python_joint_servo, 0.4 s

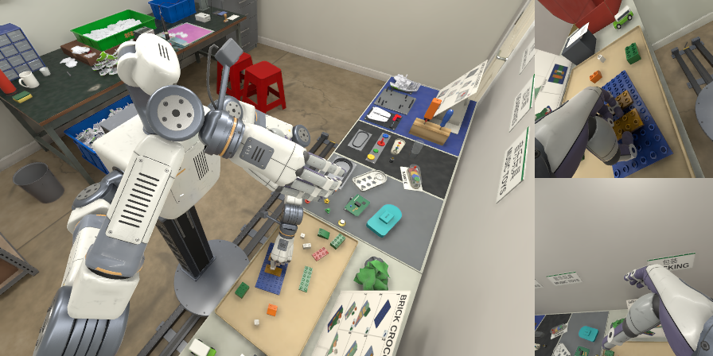R joints 112 29 -53 105 -105 88 -71, 485 7 724, 21 75 -62, 97 -24 4, 96, tips 15 -12 123, 21 106 124, 4 106 125, -13 107 122, -28 104 102. L joints 36 46 -77 107 58 -42 -17, 383 87 14, -4 1 -100, -28 96 2, 17, tips 17 -24 107, 17 -67 108, 6 -45 63, -10 -43 56, -22 -42 51. Torso joints 803. Base. Camera 610 -297 1052, -37 53 -77, 82 57 0
right.servo_j([1.953, 0.504, -0.926, 1.827, -1.824, 1.541, -1.244])
right.gripper.move(0.096)
right.move_thumb(0.015, -0.012, 0.123)
right.move_index(0.021, 0.106, 0.124)
right.move_middle(0.004, 0.106, 0.125)
right.move_ring(-0.013, 0.107, 0.122)
right.move_little(-0.028, 0.104, 0.102)
left.servo_j([0.626, 0.795, -1.340, 1.869, 1.018, -0.728, -0.295])
left.gripper.move(0.017)
left.move_thumb(0.017, -0.024, 0.107)
left.move_index(0.017, -0.067, 0.108)
left.move_middle(0.006, -0.045, 0.063)
left.move_ring(-0.010, -0.043, 0.056)
left.move_little(-0.022, -0.042, 0.051)
torso.move(0.803)
base.move(0.000, 0.000, 0.000)

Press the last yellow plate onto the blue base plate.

left.servo_j([0.630, 0.800, -1.337, 1.884, 1.017, -0.738, -0.286])
left.gripper.move(0.024)
left.move_thumb(0.016, -0.020, 0.108)
left.move_index(0.016, -0.073, 0.108)
left.move_ring(-0.011, -0.043, 0.056)
left.move_little(-0.021, -0.041, 0.051)
